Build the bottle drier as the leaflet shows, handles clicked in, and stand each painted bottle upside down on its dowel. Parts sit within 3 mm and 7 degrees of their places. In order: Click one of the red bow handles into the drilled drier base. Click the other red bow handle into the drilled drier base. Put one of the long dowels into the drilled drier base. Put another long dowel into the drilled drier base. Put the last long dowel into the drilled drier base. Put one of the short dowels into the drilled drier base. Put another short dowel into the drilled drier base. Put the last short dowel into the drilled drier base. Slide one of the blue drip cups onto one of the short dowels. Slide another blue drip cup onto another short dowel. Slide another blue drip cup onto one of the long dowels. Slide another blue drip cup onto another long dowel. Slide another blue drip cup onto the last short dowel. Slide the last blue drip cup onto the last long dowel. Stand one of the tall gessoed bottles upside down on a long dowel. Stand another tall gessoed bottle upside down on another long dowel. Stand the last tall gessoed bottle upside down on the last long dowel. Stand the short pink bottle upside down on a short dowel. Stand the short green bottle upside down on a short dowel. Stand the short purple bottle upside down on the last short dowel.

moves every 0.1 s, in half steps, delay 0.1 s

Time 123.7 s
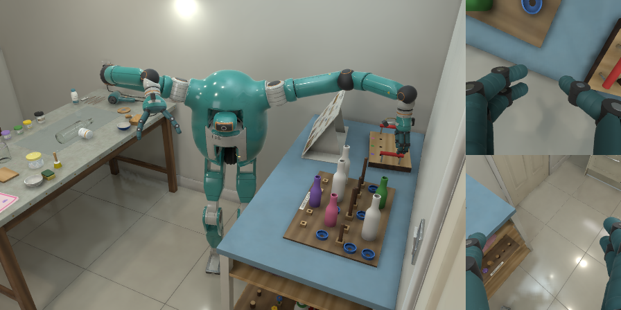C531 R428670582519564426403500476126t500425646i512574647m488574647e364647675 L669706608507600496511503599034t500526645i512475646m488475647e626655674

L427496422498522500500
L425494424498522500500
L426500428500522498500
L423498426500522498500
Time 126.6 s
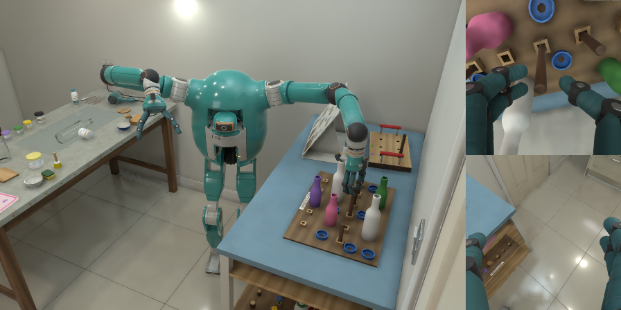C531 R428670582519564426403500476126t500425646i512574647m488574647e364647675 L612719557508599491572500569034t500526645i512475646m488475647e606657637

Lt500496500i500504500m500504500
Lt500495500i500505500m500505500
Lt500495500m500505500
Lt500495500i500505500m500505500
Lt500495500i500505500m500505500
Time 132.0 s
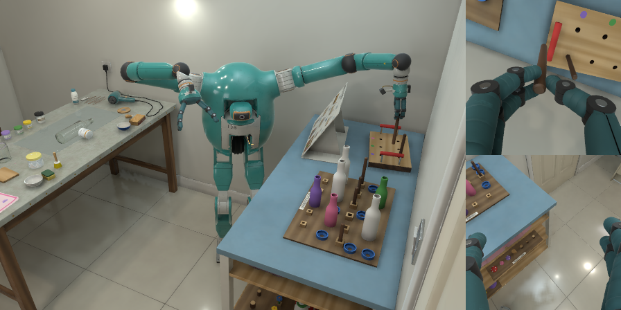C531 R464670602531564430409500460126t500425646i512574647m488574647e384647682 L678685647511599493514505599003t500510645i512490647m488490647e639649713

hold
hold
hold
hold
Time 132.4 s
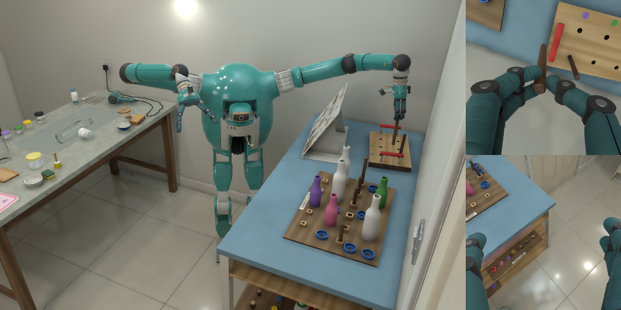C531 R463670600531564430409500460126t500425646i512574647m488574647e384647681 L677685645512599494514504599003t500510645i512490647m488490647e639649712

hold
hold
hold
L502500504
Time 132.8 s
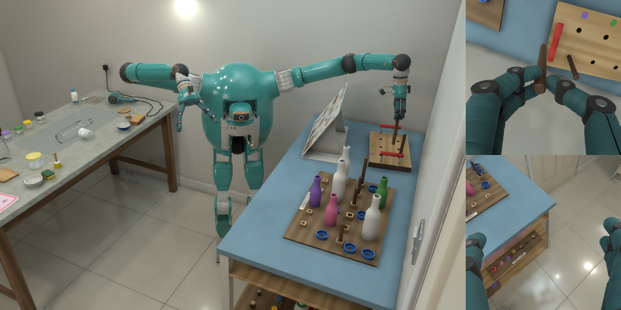C531 R463670600531564430409500460126t500425646i512574647m488574647e384647681 L677685645512599494514504599003t500510645i512490647m488490647e639649712

L507504522498498500500
L513510545498494502500
L520518569496490504500
L527526584496490504500
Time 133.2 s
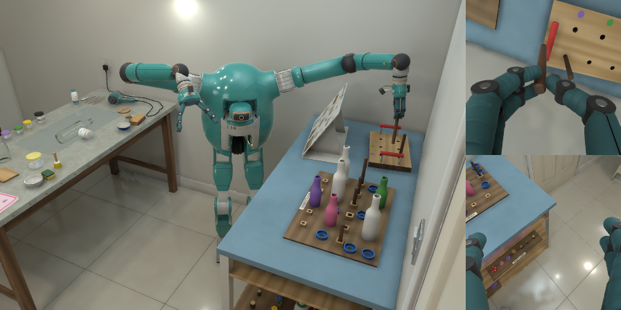C531 R463670601531564430409500459126t500425646i512574647m488574647e384647681 L679686650511599493512505599003t500510645i512490647m488490647e640651718

L543528587496490502500
L557528580500490502500
L570526572502492500500
L576524565504492498500
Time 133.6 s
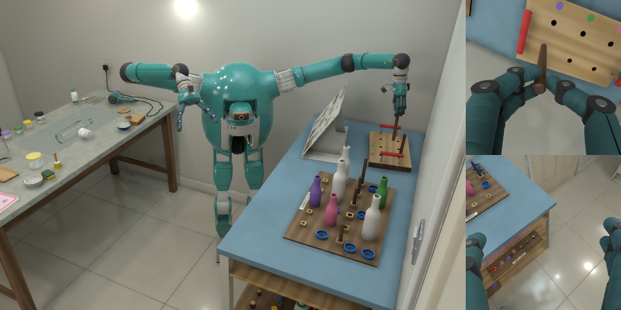C531 R463670601531564430409500459126t500425646i512574647m488574647e384647681 L688692668510599492504508600003t500510645i512490647m488490647e642655733

L571526554504492498500
L560526542504494498500
L540524528504494498500
L523522515502496498500
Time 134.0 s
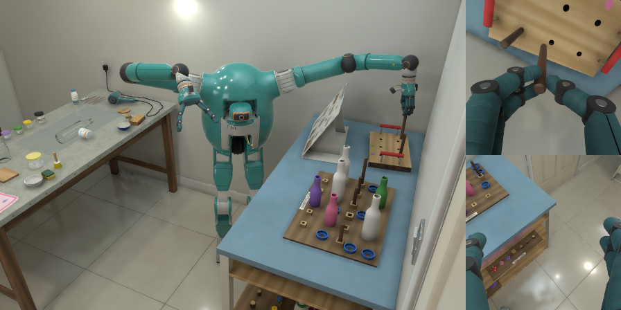C531 R463670601531564430409500460126t500425646i512574647m488574647e384647681 L703698681511599495499505600003t500510645i512490647m488490647e642656732

L512516507500498498500
L506508502500498498500
hold
hold
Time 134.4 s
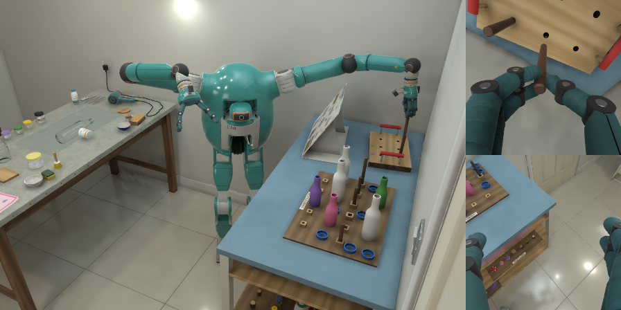C531 R463670601531564430409500460126t500425646i512574647m488574647e384647681 L706701683512599496496505600003t500510645i512490647m488490647e643656732

hold
hold
L496518500500500502500
L490534501502500504500
L490538501
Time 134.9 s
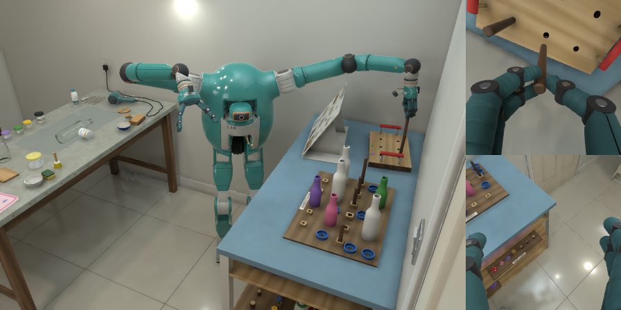C531 R463670601531564430409500460126t500425646i512574647m488574647e384647681 L706703683512599496496504600003t500510645i512490647m488490647e643656732

L494532500500500502500
L496520500500500502500
L498510502
hold
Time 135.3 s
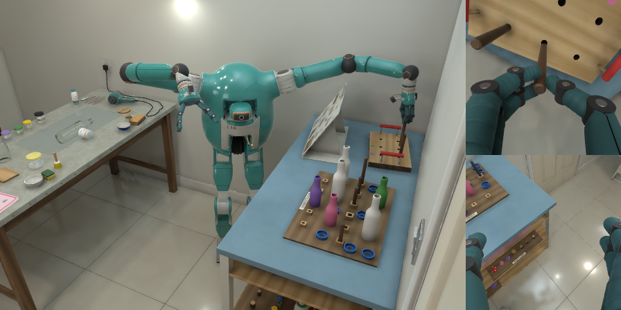C531 R463670601531564430409500460126t500425646i512574647m488574647e384647681 L704710683510599497496503600003t500510645i512490647m488490647e643657733

hold
hold
L500510498
L500518498
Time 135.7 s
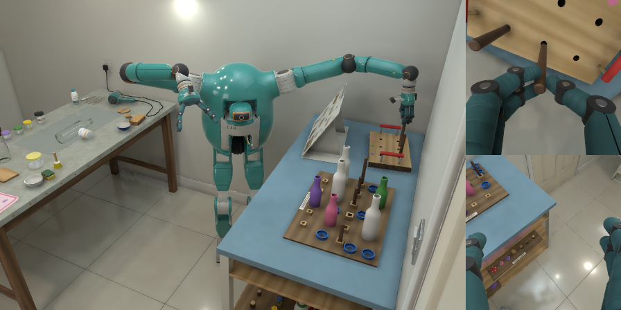C531 R463670601531564430409500460126t500425646i512574647m488574647e384647681 L704710683510599497496503600003t500510645i512490647m488490647e643657734

L500522500
L500522502
L500520500
L500518500
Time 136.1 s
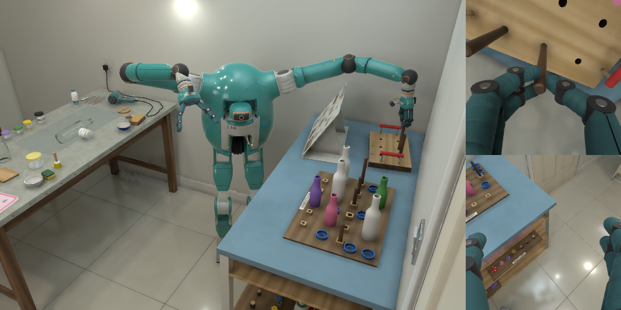C531 R463670601531564430409500460126t500425646i512574647m488574647e384647681 L704715683510599497496503600003t500510645i512490647m488490647e643657734

L500512500
hold
hold
hold
L500508500
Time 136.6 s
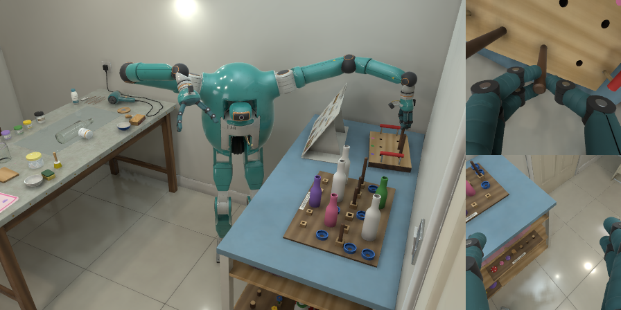C531 R463670601531564430409500460126t500425646i512574647m488574647e384647681 L704717683510599497496503600003t500510645i512490647m488490647e643657734

L500516500t500496499m500503499
L500514500t500499500i500501500m500501500
Lt500501500i500499500m500499500
Lt500502500i500498500m500498500
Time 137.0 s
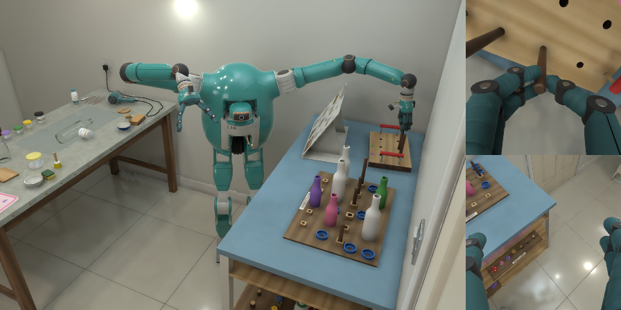C531 R463670601531564430409500460126t500425646i512574647m488574647e384647681 L704720683510599497496503600004t500511646i512490647m488490647e643657734

Lt500503500i500496500m500497500
Lt500504500i500495500m500496500
Lt500511500i500489500m500489500
Li500491500
Lm500493500
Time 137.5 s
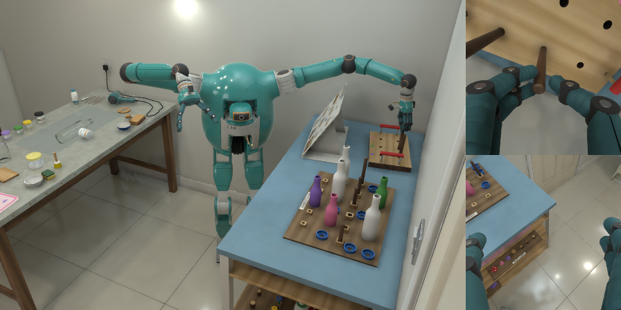C531 R463670601531564430409500460126t500425646i512574647m488574647e384647681 L704720683510599497496503600015t500516646i512484647m488484647e643657734

hold
hold
hold
L500496500
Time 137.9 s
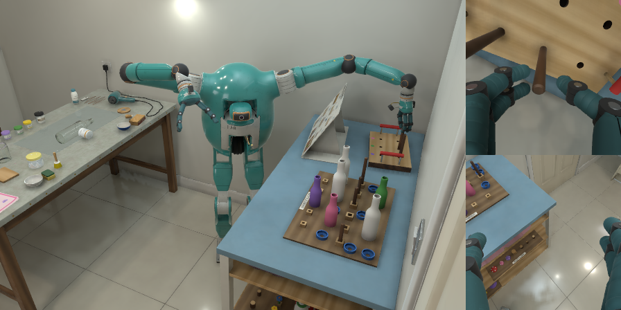C531 R463670601531564430409500460126t500425646i512574647m488574647e384647681 L704720683510599497496503600029t500524646i512477647m488477647e643657734

L500476500
L500454500t500503500i500497500m500497500
L500440500
L500436498i500498500
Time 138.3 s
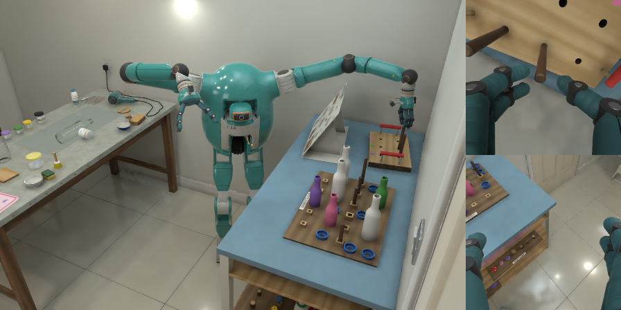C531 R463670601531564430409500460126t500425646i512574647m488574647e384647681 L704713683510599497496504600032t500525646i512476647m488476647e643657734

L500446496502504500500
L496460494502508500500
L485468477500514500500
L471476456500520500500
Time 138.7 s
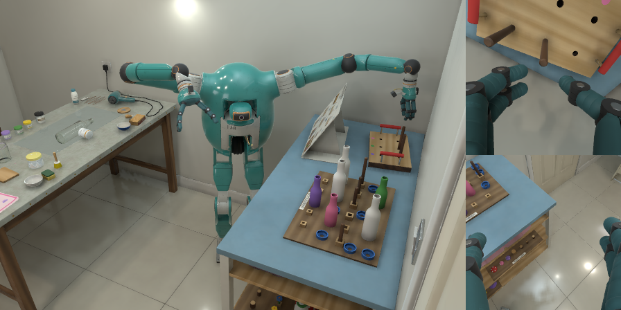C531 R463670601531564430409500460126t500425646i512574647m488574647e384647681 L704702682509600497500503600035t500526646i512475647m488475647e642656732

L456484435502522500500
L443490420502524500500
L437496414500524500500
L435500414500522500500
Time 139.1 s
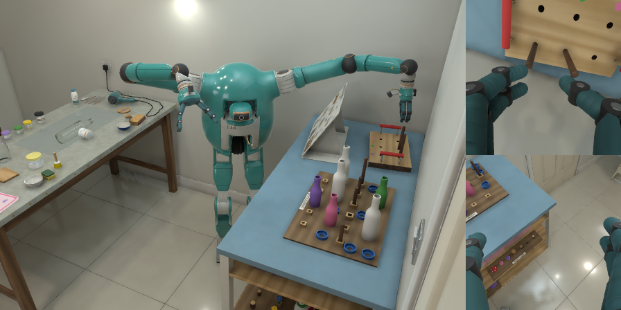C531 R463670601531564430409500460126t500425646i512574647m488574647e384647681 L693698667509599496518502598035t500526646i512475647m488475647e642655727

L435504416500520500500
L433504416500520500500
L429504418500520500500
L427504418500520498500e487490453
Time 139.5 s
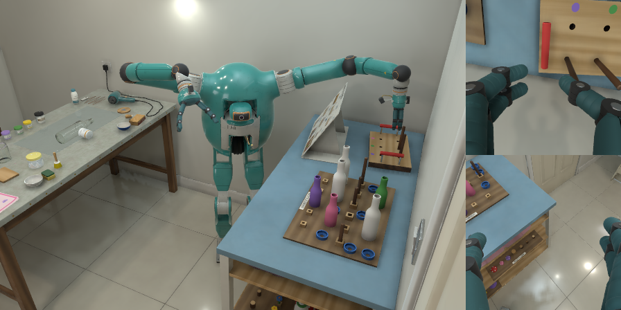C531 R463670601531564430409500460126t500425646i512574647m488574647e384647681 L679699648509599495533502594035t500526646i512475647m488475647e641654718

L427506422500522498500e485486449
L426504423500522500500
L424506427500520500500
L422508427500522500500
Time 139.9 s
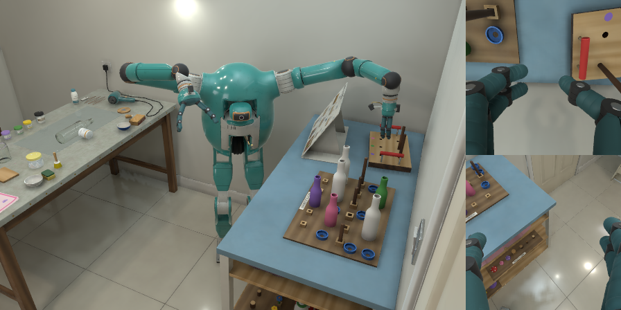C531 R463670601531564430409500460126t500425646i512574647m488574647e384647681 L662700630509599494548501588035t500526646i512475647m488475647e638652707

L420510429500524500500
L422512433500524500500
L431516444500524500500
L443520455500524498500
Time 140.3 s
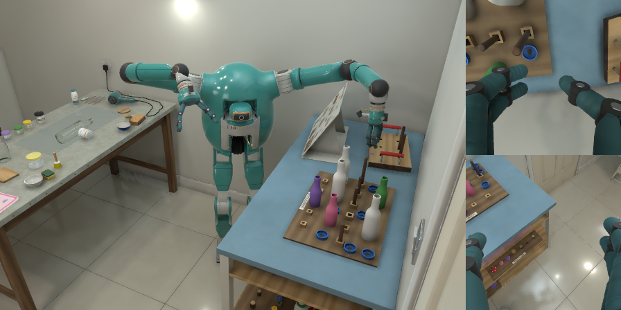C531 R463670601531564430409500460126t500425646i512574647m488574647e384647681 L645702615508599493563500578035t500526646i512475647m488475647e633651694

L464520472498518498500
L483518487498512500500
L496512496500508500500
L498506498
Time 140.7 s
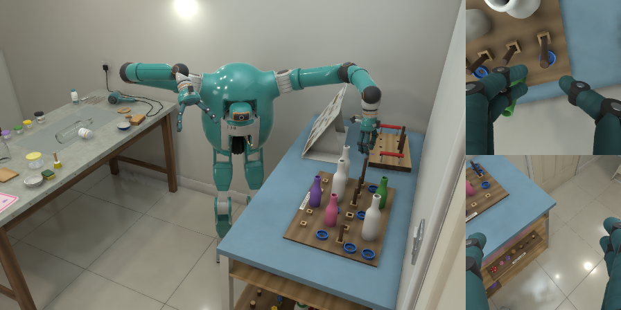C531 R463670601531564430409500460126t500425646i512574647m488574647e384647681 L638706610509599491571500570035t500526646i512475647m488475647e631653689

hold
hold
hold
L504518506
L506536508498500502500
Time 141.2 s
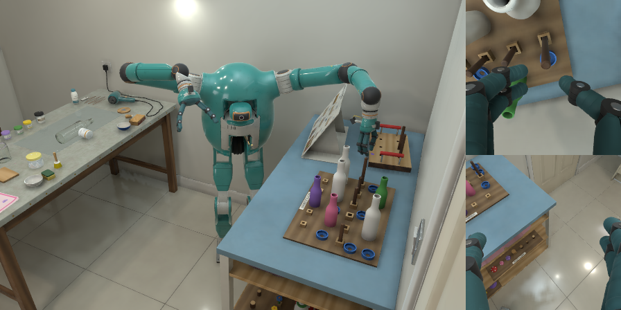C531 R463670601531564430409500460126t500425646i512574647m488574647e384647681 L638707610509599492573499569035t500526646i512475647m488475647e631653689

L506544506
L504544504
L502538502
L500526500
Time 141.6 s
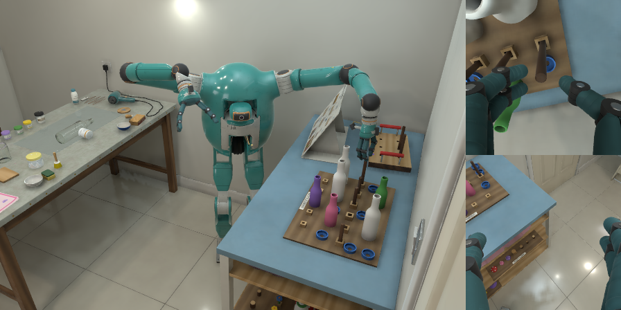C531 R463670601531564430409500460126t500425646i512574647m488574647e384647681 L639716611508599491573501569035t500526646i512475647m488475647e633656691

L498514500
hold
hold
Lt500495500i500505500m500505500
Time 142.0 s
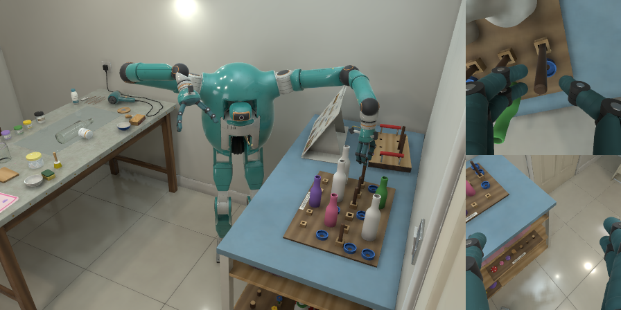C531 R463670601531564430409500460126t500425646i512574647m488574647e384647681 L639719611508599491573501569035t500526646i512475647m488475647e633657691

Lt500494500m500506500
Lt500494500i500505500m500506500
Lt500494500i500506500m500506500
Lt500494500i500505500m500506500
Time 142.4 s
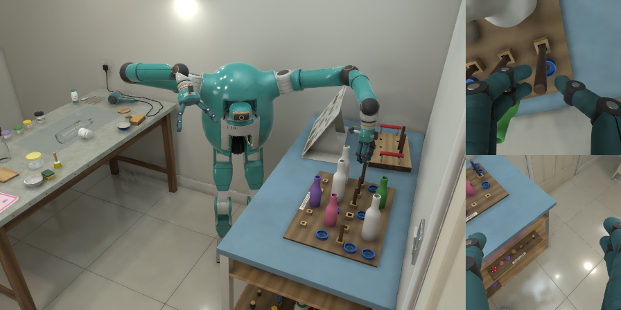C531 R463670601531564430409500460126t500425646i512574647m488574647e384647681 L639719611508599491573501569023t500521646i512480647m488480647e633657691

Lt500494500i500506500m500506500
Lt500494500i500506500m500506500
Lt500494500i500506500m500507500
Lt500494500i500506500m500507500
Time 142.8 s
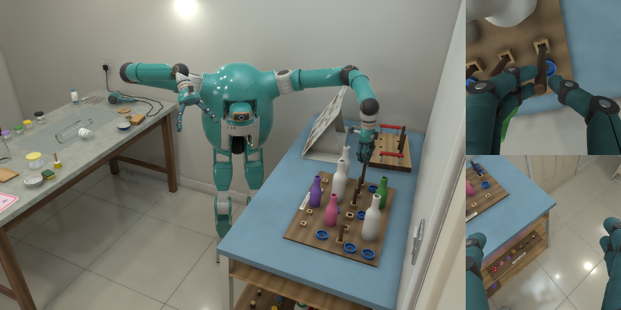C531 R463670601531564430409500460126t500425646i512574647m488574647e384647681 L639719611508599491573501569011t500514646i512486647m488486647e633657691

Lt500494500i500506500m500507500
Lt500497499i500502499m500503499
Lt500494497i500504498m500505497
Lt500494496i500504497
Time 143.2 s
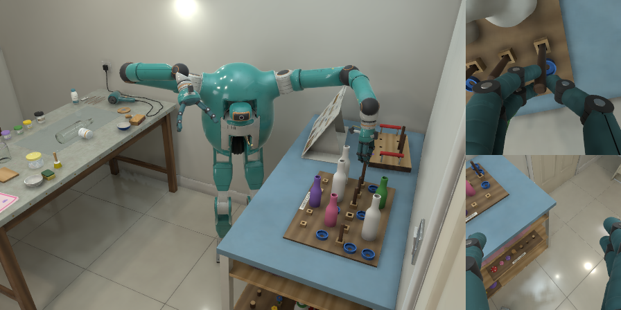C531 R463670601531564430409500460126t500425646i512574647m488574647e384647681 L639719611508599491573501569004t500511647i512489647m488490648e633657691

hold
hold
Lt500495498
hold
L500496500
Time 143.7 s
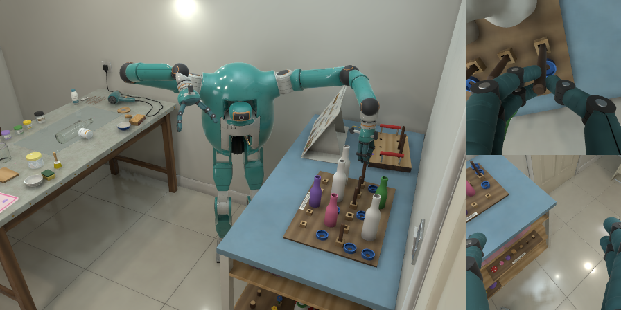C531 R463670601531564430409500460126t500425646i512574647m488574647e384647681 L639719611508599491573501569003t500510645i512490646m488491647e633657691

L500482500
L500466498
L500456498
L500452500
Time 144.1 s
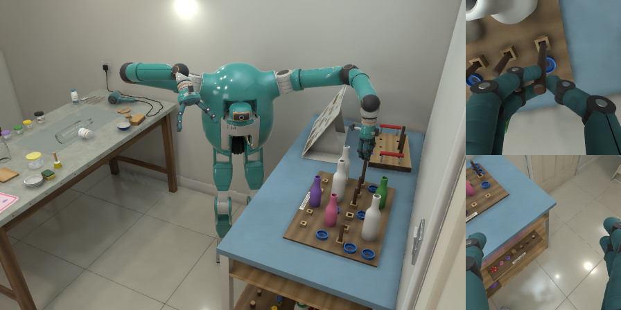C531 R463670601531564430409500460126t500425646i512574647m488574647e384647681 L639714611508599491573501569003t500510645i512490646m488491647e633656691

L502448504
L506444508500496502500e496478506
L514448527500494504500
L525456550498494508500
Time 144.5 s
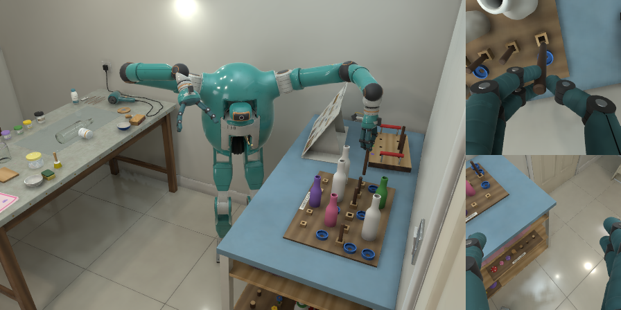C531 R463670601531564430409500460126t500425646i512574647m488574647e384647681 L640703612507599491571502570003t500510645i512490646m488491647e632652691

L538466572497494510500
L547476585497494512500
L551486589497494512500
L551492589497494512500
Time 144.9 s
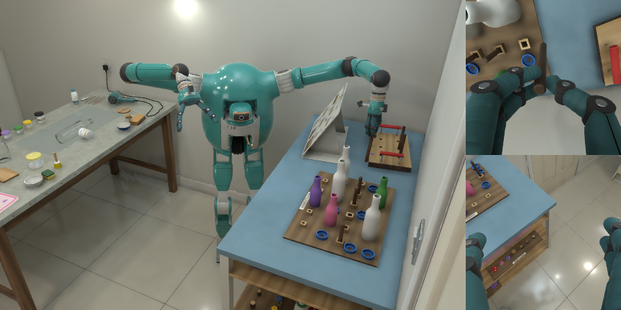C531 R463670601531564430409500459126t500425646i512574647m488574647e384647681 L648696629500599488568509573003t500510645i512490646m488491647e638651706

L553496589497494512500
L555500589497494510500
L555500587498494508500
L555502585500494508500
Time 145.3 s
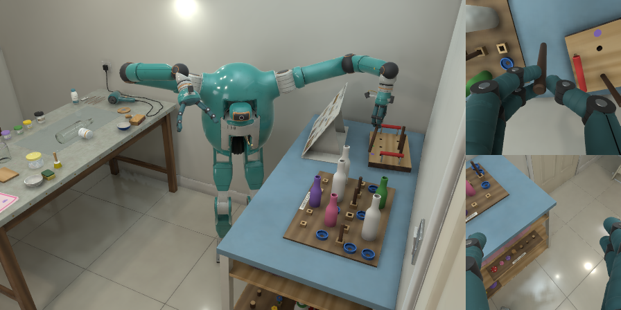C531 R463670601531564430409500459126t500425646i512574647m488574647e384647681 L660695649493599485563516576003t500510645i512490646m488491647e642653724

L559504586500494506500
L561504584500492504500
L563502582502490504500e498512542
L565502580504490502500e498514532
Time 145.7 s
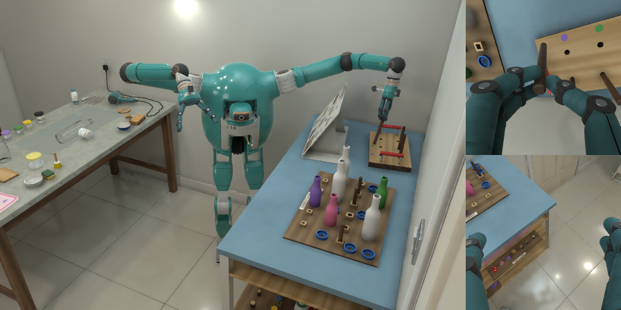C531 R463670601531564430409500459126t500425646i512574647m488574647e384647681 L673696667489598484558519579003t500510645i512490646m488491647e642655738

L570502576504490498500
L572504574504488494500
L574502571504486492500
L576502569505486490500
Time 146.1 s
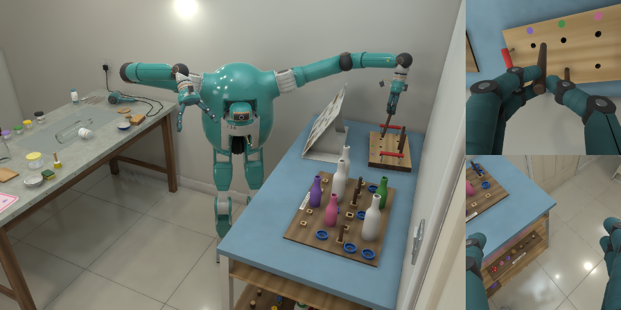C531 R463670601531564430409500460126t500425646i512574647m488574647e384647681 L688697684492599486551516584003t500510645i512490646m488491647e642657743

L578504565507484486500
L579506559507482484500
L571508548507480484500
L558512537505482486500
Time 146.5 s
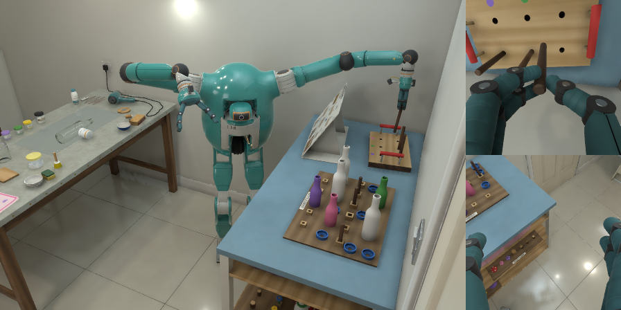C531 R463670601531564430409500460126t500425646i512574647m488574647e384647681 L705698698502599489541509591003t500510645i512490646m488491647e641656743

L541516524503486490500
L525516516502488492500
L512510505502492496500
L504506500500496498500
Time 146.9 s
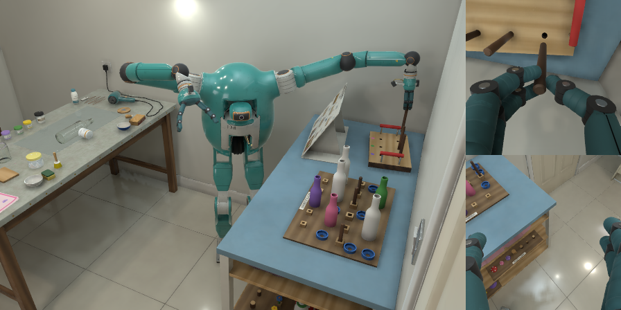C531 R463670601531564430409500460126t500425646i512574647m488574647e384647681 L713701703510599492532504595003t500510645i512490646m488491647e642656740

hold
L500500500
hold
hold
L494518500502500500500e501510510
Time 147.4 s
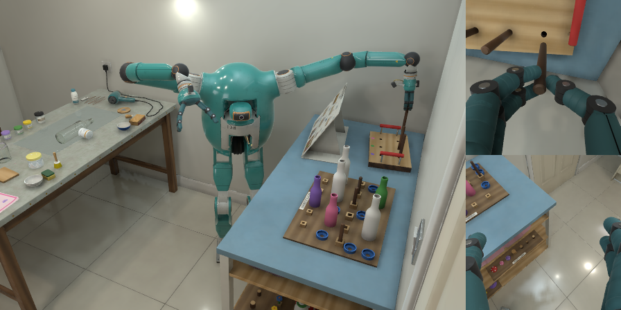C531 R463670601531564430409500460126t500425646i512574647m488574647e384647681 L713702703510599492531504595003t500510645i512490646m488491647e642656741

L488536499
L490540499502500500500
L492534500502500502500i500503499
L494522500502500502500
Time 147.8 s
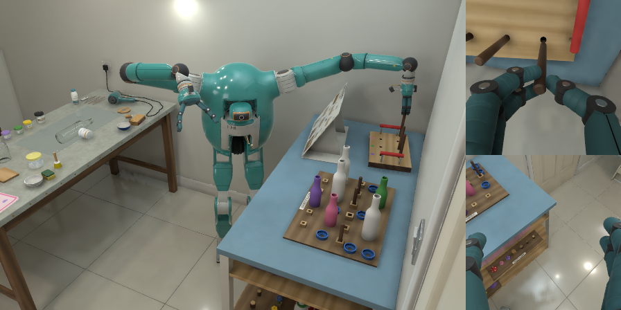C531 R463670601531564430409500460126t500425646i512574647m488574647e384647681 L712708703510599494531503595003t500510645i512490646m488491647e642658744

hold
L500502500
hold
hold
hold
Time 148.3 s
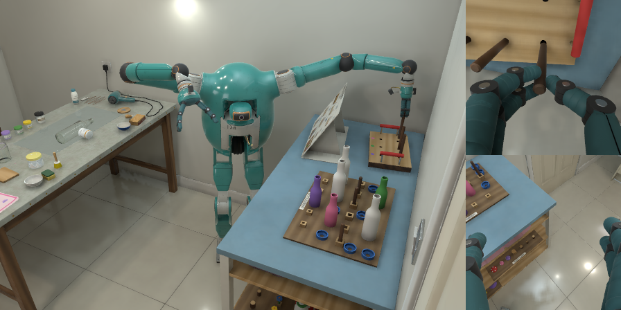C531 R463670601531564430409500460126t500425646i512574647m488574647e384647681 L711711703509599495531502595003t500510645i512490646m488491647e642658744

L500508500
L500518498
L500522498
L500520500
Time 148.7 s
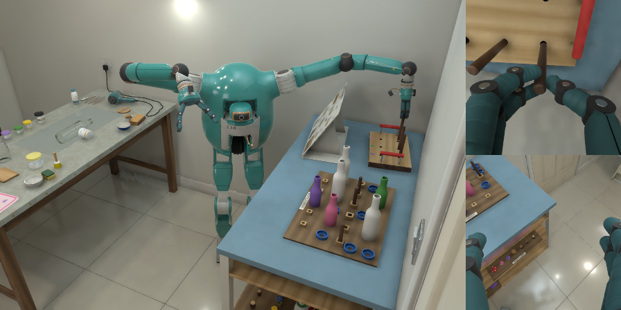C531 R463670601531564430409500460126t500425646i512574647m488574647e384647681 L711713703509599495531502595003t500510645i512490646m488491647e642658744

L500520500
L500518500
L500512500
hold
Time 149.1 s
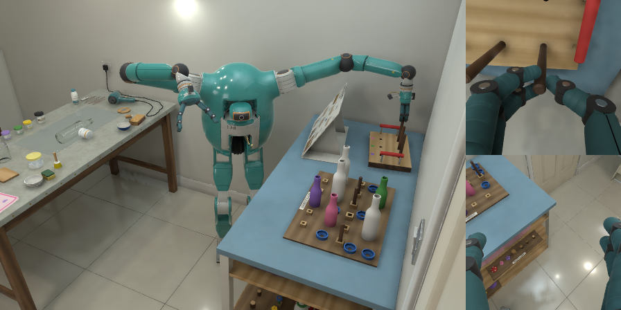C531 R463670601531564430409500460126t500425646i512574647m488574647e384647681 L711717703509599495531502595003t500510645i512490646m488491647e642659744

hold
hold
L500508500
L500516500t500496498i500502499m500504498
L500512500t500499500i500501500m500501500
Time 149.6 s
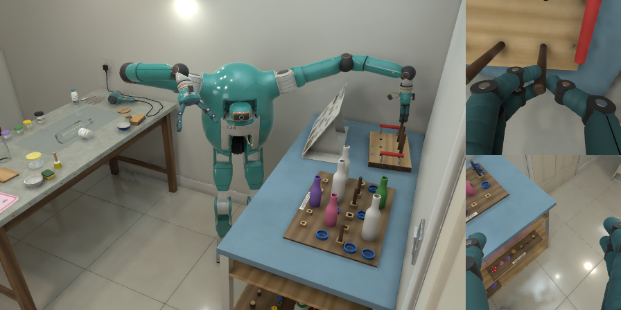C531 R463670601531564430409500460126t500425646i512574647m488574647e384647681 L711718703509599495531502595003t500510645i512490646m488491647e642659744

Lt500501500i500499500m500499500
Lt500502500i500498500m500498500
Lt500503500i500496500m500497500
Lt500504500i500495500m500496500
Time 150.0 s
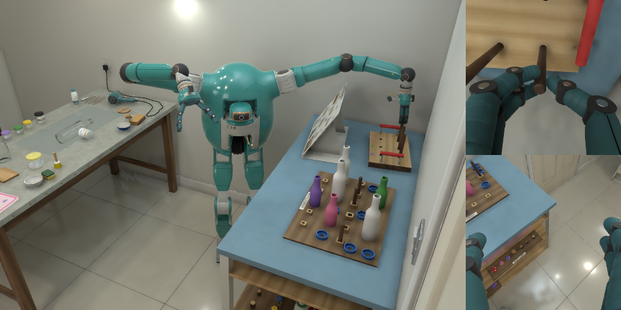C531 R463670601531564430409500460126t500425646i512574647m488574647e384647681 L711720703509599495531502595006t500512646i512488647m488489647e642659744

Lt500511500i500489500m500488500
Li500492500
Lm500493500
hold
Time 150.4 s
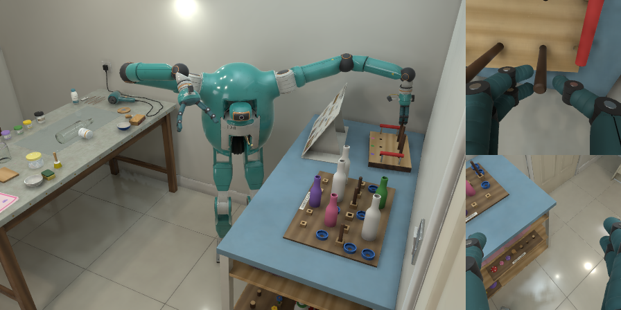C531 R463670601531564430409500460126t500425646i512574647m488574647e384647681 L711720703509599495531502595024t500521646i512480647m488480647e642659744

L500496500
L500478500
L500458500t500503500i500497500m500497500
L500442498
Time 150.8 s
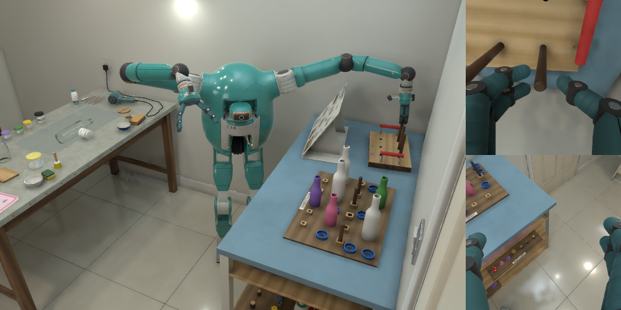C531 R463670601531564430409500460126t500425646i512574647m488574647e384647681 L711718703509599494531502595029t500524646i512478647m488478647e642659744

L498436494
L489442483498502502500
L478452467494504504500
L465464444490504507500m500500499e501504490
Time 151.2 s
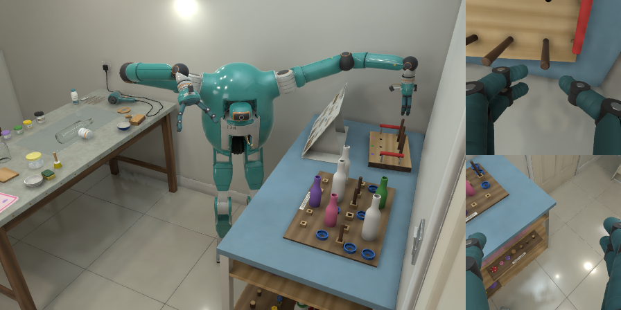C531 R463670601531564430409500460126t500425646i512574647m488574647e384647681 L710705701509599493531503595034t500526646i512475647m488475647e641657743

L452474427487504509500
L447486419485506509500
L443494416486504507500
L441498414488504507500
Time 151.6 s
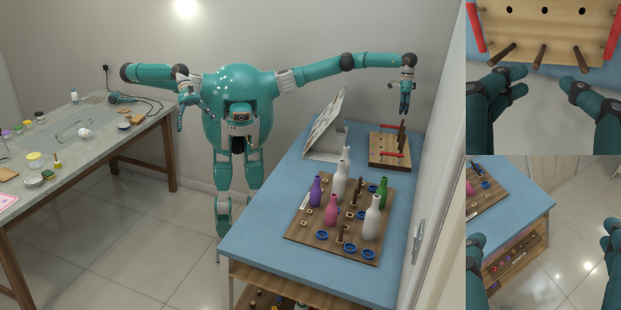C531 R463670601531564430409500460126t500425646i512574647m488574647e384647681 L700699686503599484534514593034t500526646i512475647m488475646e642657741

L441502414490504507500
L441506416490504505500
L441506416492504506500
L441508416494502504500
